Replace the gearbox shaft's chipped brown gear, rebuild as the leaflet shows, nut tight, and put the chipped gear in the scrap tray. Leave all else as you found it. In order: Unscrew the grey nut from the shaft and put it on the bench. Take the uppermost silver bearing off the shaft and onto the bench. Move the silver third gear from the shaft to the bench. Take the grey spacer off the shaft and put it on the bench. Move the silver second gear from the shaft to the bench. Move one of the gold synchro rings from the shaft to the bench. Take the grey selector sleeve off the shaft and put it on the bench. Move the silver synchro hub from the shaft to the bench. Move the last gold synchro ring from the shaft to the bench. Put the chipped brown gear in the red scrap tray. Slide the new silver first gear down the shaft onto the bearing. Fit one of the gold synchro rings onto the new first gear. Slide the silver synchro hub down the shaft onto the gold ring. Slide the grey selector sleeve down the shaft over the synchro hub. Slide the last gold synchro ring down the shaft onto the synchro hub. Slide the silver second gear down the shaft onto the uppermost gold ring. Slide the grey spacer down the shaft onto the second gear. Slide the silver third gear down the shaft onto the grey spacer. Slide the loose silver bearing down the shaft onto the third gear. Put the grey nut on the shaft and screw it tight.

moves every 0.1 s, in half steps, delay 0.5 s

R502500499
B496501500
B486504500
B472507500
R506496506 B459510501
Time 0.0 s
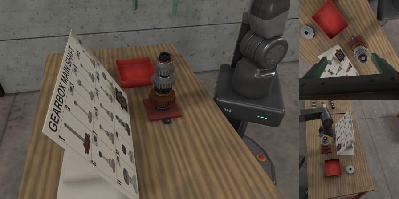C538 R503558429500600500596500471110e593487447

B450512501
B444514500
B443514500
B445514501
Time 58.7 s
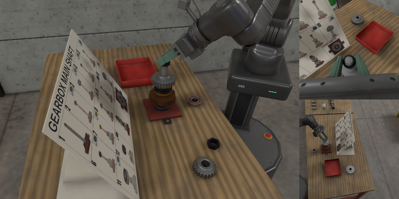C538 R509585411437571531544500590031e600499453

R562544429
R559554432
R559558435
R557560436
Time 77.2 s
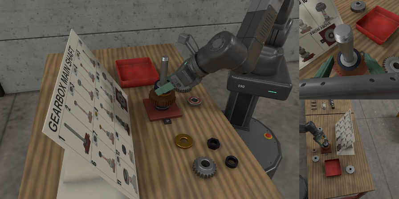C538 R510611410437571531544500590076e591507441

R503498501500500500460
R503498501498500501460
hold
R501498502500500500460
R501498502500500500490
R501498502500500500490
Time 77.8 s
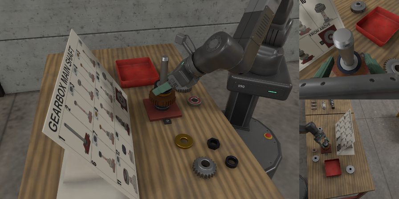C538 R509612411437571531544500590076e591508441

R501498502500500500490
hold
hold
hold
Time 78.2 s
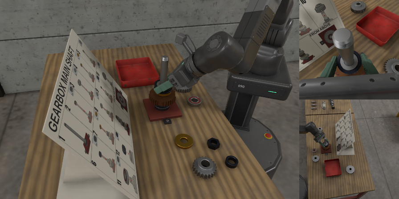C538 R509611411436571531544500590057e591508441

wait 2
R503474501
R503448501
R504428502
R501418502
R501414502
R501416502
R501420502
R506426499
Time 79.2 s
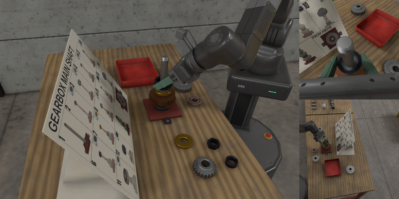C538 R509604411437571531544500590057e594504445

R528442488
R550466474
R567502463
R572540460
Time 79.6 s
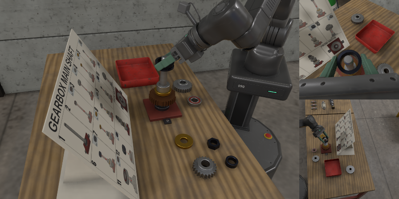C538 R509586411437571531544500590057e599499452

R565570464
R553584472
R545590477
R541592479
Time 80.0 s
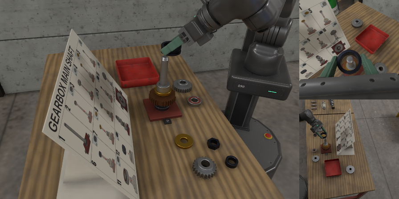C538 R516576406436571531544500590057e605497453

R542592481
R539592480
R533594484
R523596488
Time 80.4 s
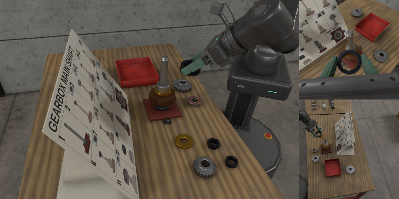C538 R529593399436570531544500590057e606501443

R515584493
R506566499
R502542503
R501524502
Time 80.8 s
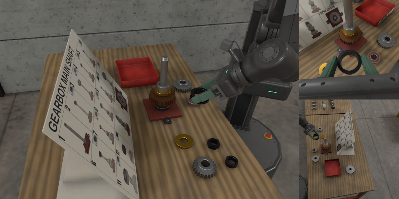C538 R538613394436570531544500590057e606509431

R501508502
hold
hold
R501500502500500500519
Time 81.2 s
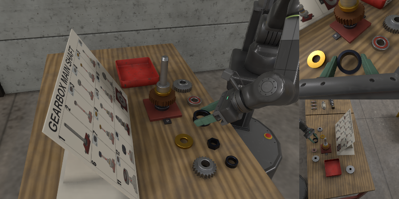C538 R540631392436570531544500590057e603517422

hold
hold
hold
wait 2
R499484503
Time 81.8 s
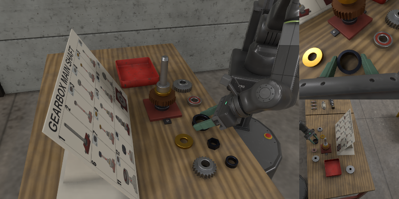C538 R540633392436570531544500590057e603518421

R498458504
R486436511
R465424524
R448424534500500500484
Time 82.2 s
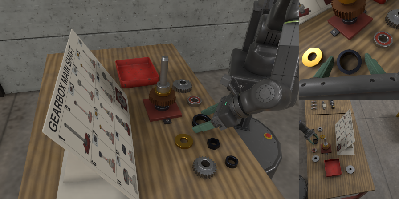C538 R540633392436571531544500590076e603518421

R438430541
R429446544
R421466547
R423486543
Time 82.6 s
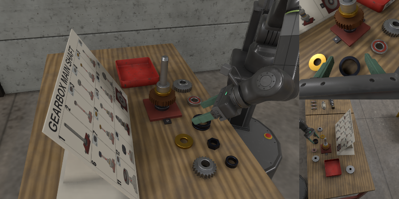C538 R537621395436571531544500590076e604511429

R435504536
R455512526
R472510515
R486504508
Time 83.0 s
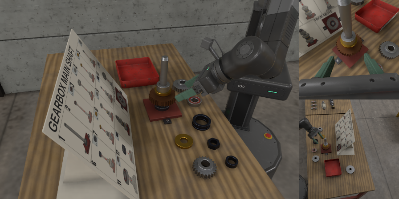C538 R521609405437571531544500590060e598506440

R496500505500500500500
hold
hold
R501498502500500500460
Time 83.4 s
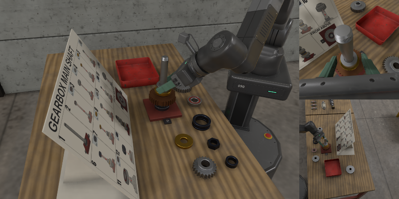C538 R510611410437571531544500590060e592507441

R501498502500500500460
R501498502500500500460
hold
R503498501500500500460
R503498501500500500490
R503498501498500501490
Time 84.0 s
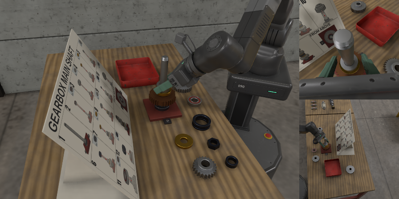C538 R509611411437571531544500590060e591507441

R501498502498500501490
R501500502500500500500
hold
hold
hold
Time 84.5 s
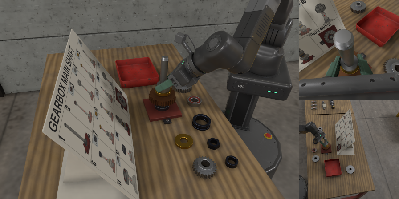C538 R509611411437571531544500590041e591507441

hold
R503474501
R503448501
R502426503
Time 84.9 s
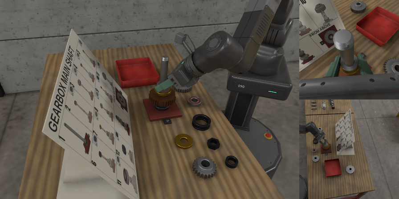C538 R509611411437571531544500590041e591507441

R501418502
R503416501
R503416501
R501418502
R502424496
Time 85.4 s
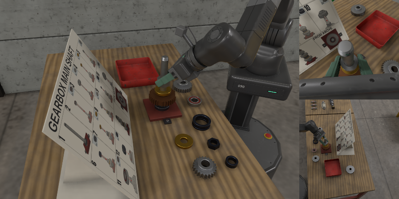C538 R509602411437571531544500590041e594504445

R500442474
R498466447
R494506426
R493540420
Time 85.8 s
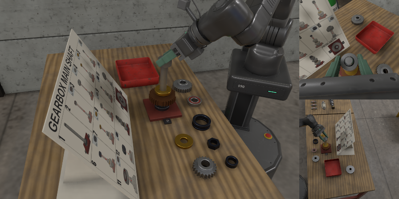C538 R509584411437571531544500590041e599499452

R494568430
R497582446
R498590454
R497592457
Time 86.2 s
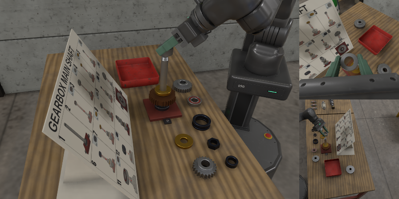C538 R508577400437571531544500590041e599501447

R497592457
R498592459
R499594468
R501594478
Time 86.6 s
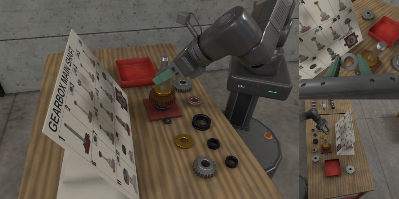C538 R507595387437571531544500590041e593512433

R502582487
R502564496
R503542501
R502524503
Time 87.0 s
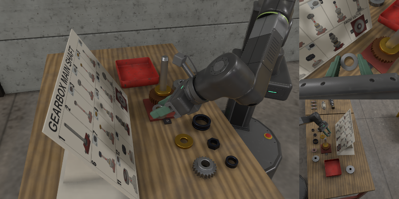C538 R506616378437571531544500590041e588525421

R501508502
hold
hold
R501500502500500500519
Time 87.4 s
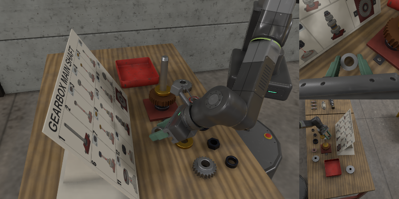C538 R506631376437571531544500590041e585533415

hold
hold
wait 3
R501484502500500500512
R502458503
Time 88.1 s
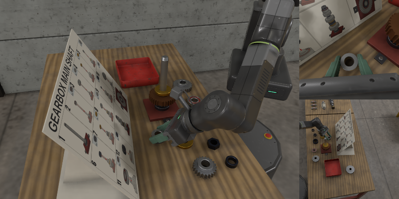C538 R506633376437571531544500590041e585534415

R512438516
R529432536
R544438555
R554452568
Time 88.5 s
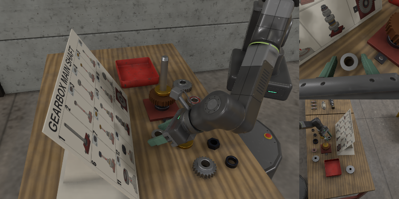C538 R506633376437571531544500590069e585533415

R556462576
R556464578
R530474578
R485490575
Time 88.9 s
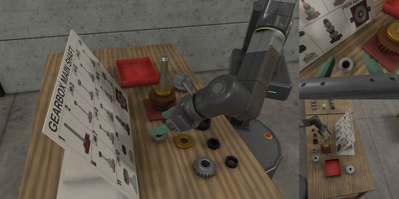C538 R510620381437571531544500590072e590521423

R454506562
R446512543
R458512526
R472508515
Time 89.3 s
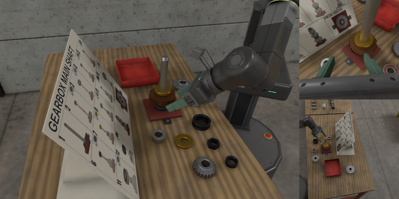C538 R521612397436571531544500590072e598508436

R486502508
R496500505
hold
hold
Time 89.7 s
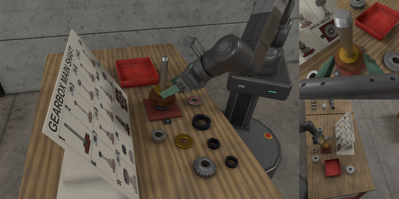C538 R512613409437571531544500590072e591508440

R501498502498500501460
R501498502498500501460
R503498501500500500460
R503498501500500500460
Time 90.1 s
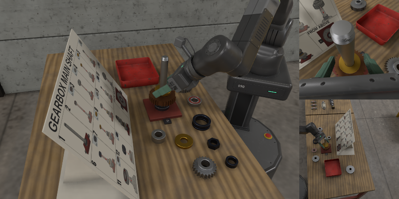C538 R509614411437571531544500590072e590509440

R501498502500500500490
R501498502500500500490
R501498502500500500490
hold
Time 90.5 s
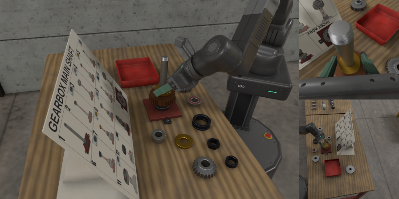C538 R509614411437571531544500590052e590509440

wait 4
R503472501
R503442501
R503422501
R501414502
R501410502
R503412501
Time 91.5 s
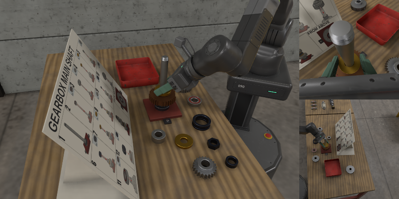C538 R509612411437571531544500590052e591508441

R503416501
R502420496
R503438475
R506462449
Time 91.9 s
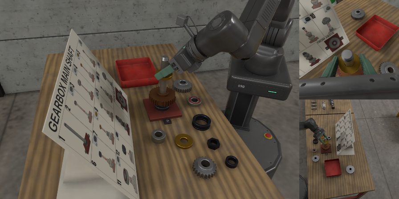C538 R509594411437571531544500590052e597501449

R507496425
R507522413
R507542413
R507552420
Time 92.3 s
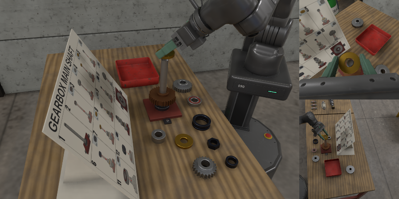C538 R509578408437571531544500590052e601498453

R506558423
R507562425
R508564426
R507564428
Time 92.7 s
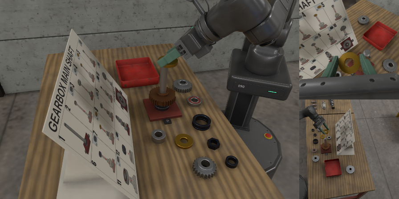C538 R510582390437571532544500590052e598506440

R506562426
R506564426
R508564426
R506566430
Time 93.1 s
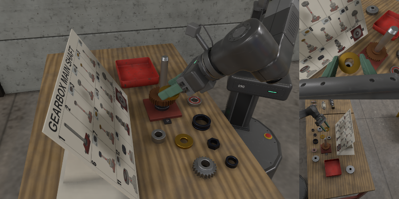C538 R511596373437571532544500590052e595518425

R506574445
R503580460
R502572480
R501558494
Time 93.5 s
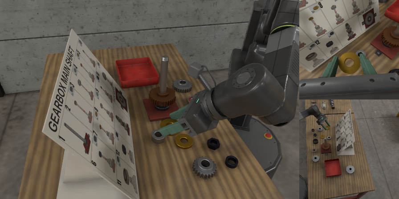C538 R512610356437571531544500590052e592534411

R501538502
R502520503
R502508503
hold
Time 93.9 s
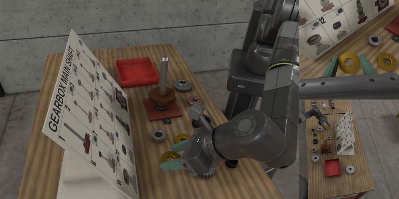C538 R513627347437571531544500590052e591550402

hold
R501500502500500500520
hold
hold
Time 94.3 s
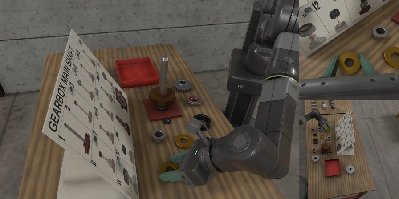C538 R513633347437571531544500590052e591552401

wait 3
R500482504500500500535
R503454508
R506440532
R512448568
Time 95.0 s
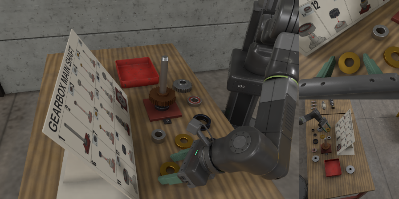C538 R513633347437571531544500590072e591553401

R515462596
R519474606
R520482608
R518484609
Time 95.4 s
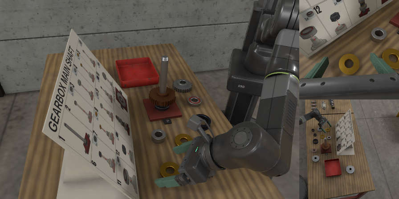C538 R513627348437571531544500590107e592546404

R517482607
R517482607
R510488607
R492496604
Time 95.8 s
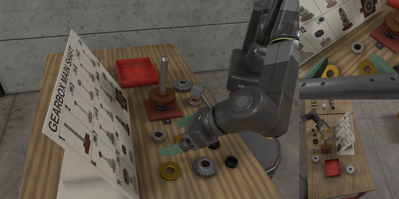C538 R517620369436571531544500590107e594526417

R470506587
R451514561
R451516535
R467512518
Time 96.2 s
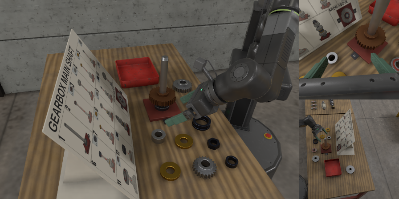C538 R520617392436571531544501590107e596512431

R482504509
hold
hold
R503498501500500500460
